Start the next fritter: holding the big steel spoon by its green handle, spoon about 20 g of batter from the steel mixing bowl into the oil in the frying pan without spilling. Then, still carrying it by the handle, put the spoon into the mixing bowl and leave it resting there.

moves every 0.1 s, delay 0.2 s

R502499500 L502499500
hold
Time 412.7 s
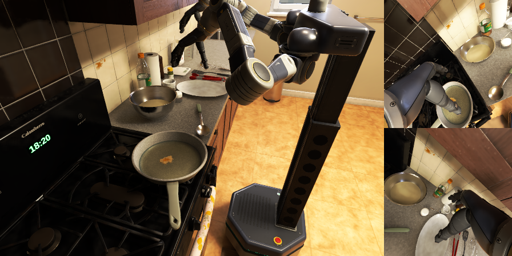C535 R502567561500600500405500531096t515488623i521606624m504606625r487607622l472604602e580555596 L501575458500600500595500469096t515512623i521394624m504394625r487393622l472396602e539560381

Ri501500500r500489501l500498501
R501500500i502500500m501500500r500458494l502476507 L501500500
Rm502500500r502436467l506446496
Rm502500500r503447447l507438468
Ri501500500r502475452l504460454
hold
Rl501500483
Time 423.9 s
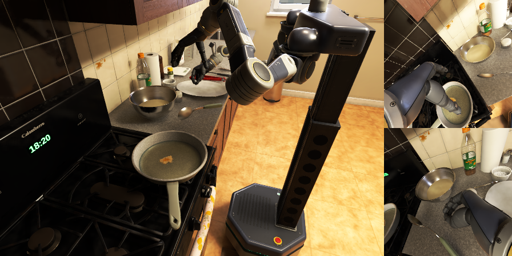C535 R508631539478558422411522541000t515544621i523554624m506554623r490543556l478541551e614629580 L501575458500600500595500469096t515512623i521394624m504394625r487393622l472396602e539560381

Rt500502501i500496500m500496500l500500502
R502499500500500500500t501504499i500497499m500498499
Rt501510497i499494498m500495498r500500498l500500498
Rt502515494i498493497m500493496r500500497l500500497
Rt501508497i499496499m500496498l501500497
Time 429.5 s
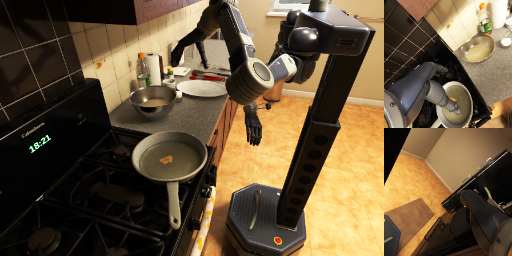C535 R581681474494593464511465407047t515516624i521577625m504578625r488578622l472581609e619629580 L501575458500600500595500469096t515512623i521394624m504394625r487393622l472396602e539560381

R519520495508484503500
R518520495508484502500e489510482
R518519495508483502500
R517519496508483502500
R516519496508483502500
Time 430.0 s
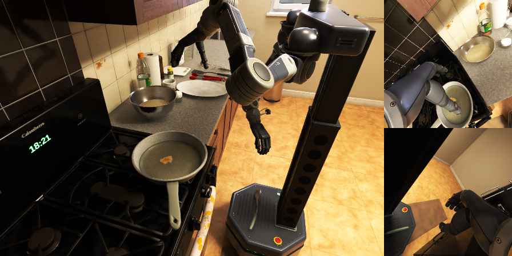C535 R591693472497598478541481411047t515516624i521577625m504578625r488578622l472581609e611633573 L501575458500600500595500469096t515512623i521394624m504394625r487393622l472396602e539560381

R515517496507483501500
R513515496506483501500
R511514497506483501500
R510512498506482500500
R508509498505482500500e500507473
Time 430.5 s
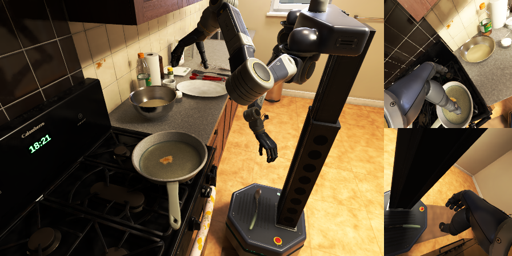C535 R599703470499600492569495428047t515516624i521577625m504578625r488578622l472581609e607638560 L501575458500600500595500469096t515512623i521394624m504394625r487393622l472396602e539560381

R506505499503485500500e498504479
R504502500502488500500e491500488
R502501500501493500500
hold
hold
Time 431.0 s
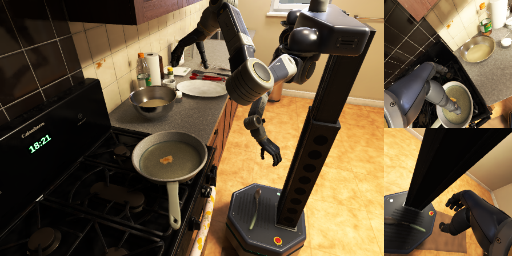C535 R603708470500600500588500452047t515516624i521577625m504578625r488578622l472581609e605641548 L501575457500600500595500469096t515512623i521394624m504394625r487393622l472396602e539560381

hold
hold
R501501500
R501503501e499503500 Le499501501
R500504501e500505500
hold
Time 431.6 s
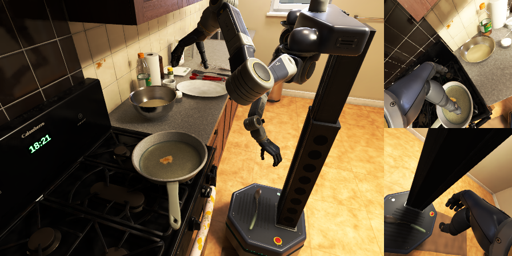C535 R603708469500600500588500453047t515516624i521577625m504578625r488578622l472581609e604641548 L501575458500600500595500469096t515512623i521394624m504394625r487393622l472396602e539560381

hold
hold
hold
R502501500 L502501501
R501505500e499505500 L502505501e500506500
R501511501e499512501 L501510501e500511500
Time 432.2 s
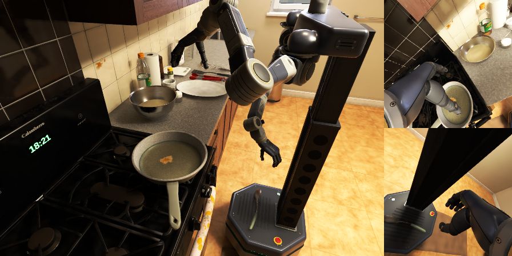C535 R603709469500600500588500453047t515516624i521577625m504578625r488578622l472581609e604642548 L501575458500600500595500469096t515512623i521394624m504394625r487393622l472396602e539560381

R501516501e500518501 L501515501e500517501
R501520500e500520500 L502520501e500521500
R501525500e499520499 L502525501e500525499
R501525501e499520499 L501524500e500524499
R500522501e500520500 L501521500e500521500
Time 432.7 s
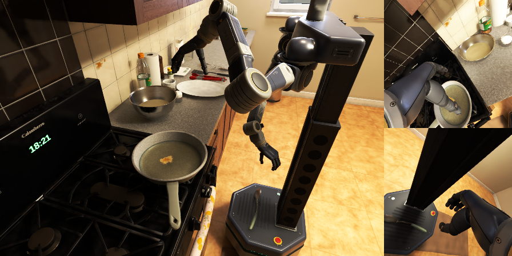C535 R603717469500600500588500453047t515516624i521577625m504578625r488578622l472581609e604649548 L501582458500600500595500469096t515512623i521394624m504394625r487393622l472396602e539567381

R500520500e500520500 L502519501e500520500
R501519500e500520500 L502519501e500520500
R501520501e500520500 L502520501e500521500
R501519501e500520500 L502518501e499520501
R501518500e500520500 L501518501e499520501
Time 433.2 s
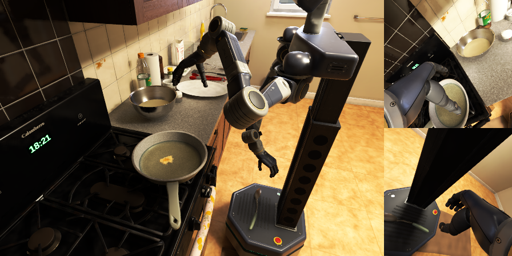C535 R603728469500600500588500453047t515516624i521577625m504578625r488578622l472581609e604660547 L501593458500600500595500469096t515512623i521394624m504394625r487393622l472396602e539579381

R501518500e500520500 L501518501e500520500
R501520501e499520500 L502520500e500520500
R501521501e499520500 L502520500e500521500
R501520500e500520500 L501519501e500520500
R501519500e500520500 L501519501e500519500
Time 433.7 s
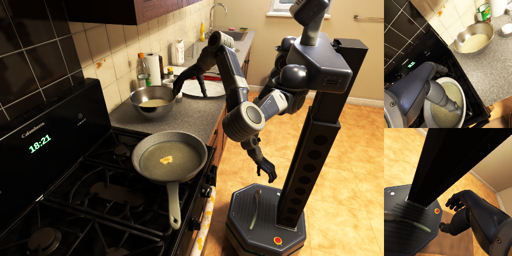C535 R603740469501600500588500453047t515516624i521577625m504578625r488578622l472581609e604672547 L501606458500600500595500469096t515512623i521394624m504394625r487393622l472396602e539591381

R501518500e500520500 L502518501e500519500
R500515501e500520501 L502514501e499518501
R501510501e500516501 L501509501e499513502
hold
hold
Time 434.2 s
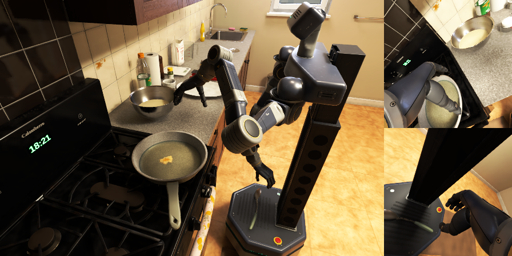C535 R603751469500600500588500453047t515516624i521577625m504578625r488578622l472581609e604683548 L501616458500600500595500469096t515512623i521394624m504394625r487393622l472396602e539601381

hold
hold
hold
L501493499501500502500
L501483497502500505500e500502500
R501500500 L500470494503500510500e498503502
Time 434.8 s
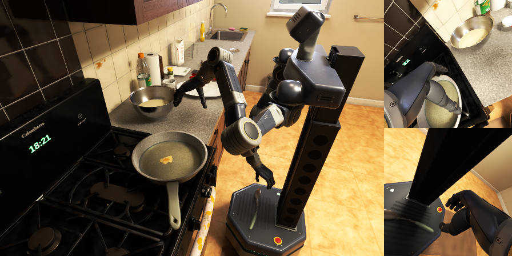C535 R603752469500600500588500453047t515516624i521577625m504578625r488578622l472581609e604685548 L501617458500600500595500469096t515512623i521394624m504394625r487393622l472396602e539603382

L499459493504500513500e496503503
L499452491505500515500e494502506
L498449490505500517500e493502507
L498448490505500517500e490502510
L498448490506500517500e485503517
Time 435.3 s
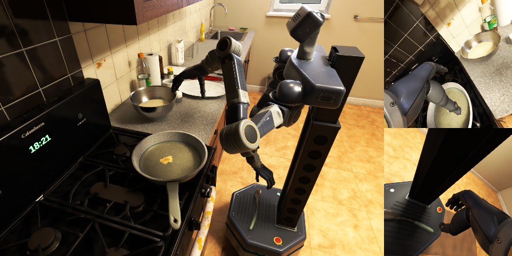C535 R603752469500600500588500453047t515516624i521577625m504578625r488578622l472581609e604685548 L499599454481598507593521470096t515512623i521394624m504394625r487393622l472396602e538604383

L498448490506500517500e482502522
L498448490505500517500e481499526
L498448490505500517500e482496528
L497449491505500517500e483495529
L497452491505499516500e485493530
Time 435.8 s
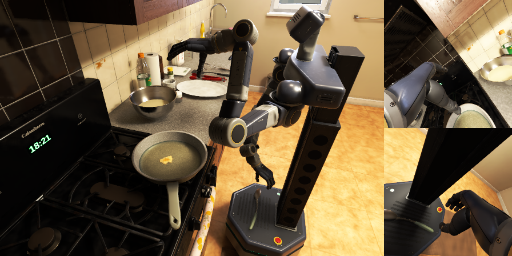C535 R603752469500600500588500453047t515516624i521577625m504578625r488578622l472581609e604685548 L496569448450585517581552474096t515512623i521394624m504394625r487393622l472396602e529604392

L498457492505499515500e488492529
L499468494504500511500e493494519
L500479497502500507500e496496511
L501490499501499504500e497500507
hold
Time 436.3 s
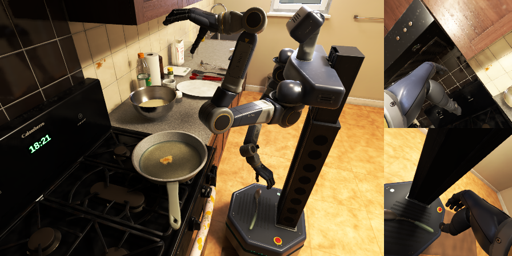C535 R603752469500600500588500453047t515516624i521577625m504578625r488578622l472581609e604685548 L494546444430568523565573479096t515512623i521394624m504394625r487393622l472396602e522600406

L501499501
hold
L501500499
L495505490501497499500e505506485
L488510478503494498500e508514476
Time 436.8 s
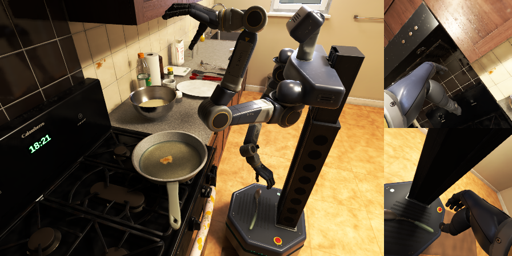C535 R603752469500600500588500453047t515516624i521577625m504578625r488578622l472581609e604685548 L493542443427564524561577481096t515512623i521394624m504394625r487393622l472396602e521600408

L483513465505491498500e507520479
L482515456506489498500
L485515452506488499500
L489513451505487500500
L493512450505486500500
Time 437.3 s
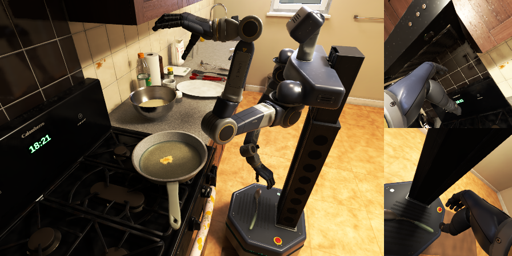C535 R603752469500600500588500453047t515516624i521577625m504578625r488578622l472581609e604685548 L486548428426565519565575494096t515512623i521394624m504394625r487393622l472396602e525608399

L496512449505486500500
L500512449504486501500
L502512449504487501500e515519482
L505513450504487501500
L508513449503486501500
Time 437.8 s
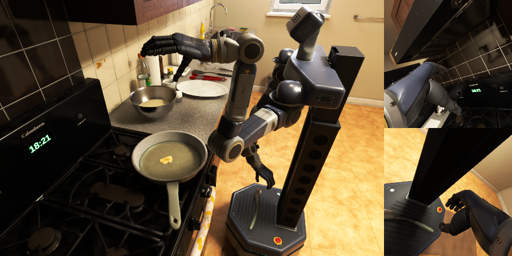C535 R603752469500600500588500453047t515516624i521577625m504578625r488578622l472581609e604685548 L482556398423564506563575519096t515512623i521394624m504394625r487393622l472396602e531619390

L512512450503486501500
L515510451503487502500
L520507453502486502500
L524503454500485503500
L529497456499486504500
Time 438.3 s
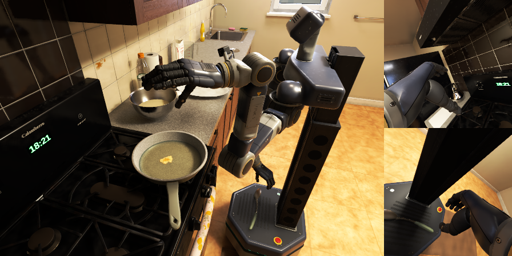C535 R603752469500600500588500453047t515516624i521577625m504578625r488578622l472581609e604685548 L487563369422562490554574539096t515512623i521394624m504394625r487393622l472396602e539628382

L532492459498486505500
L535489461497485505500
L537488464497485505500
L540487466496486505500e518499488
L540488469496486504500e519500488
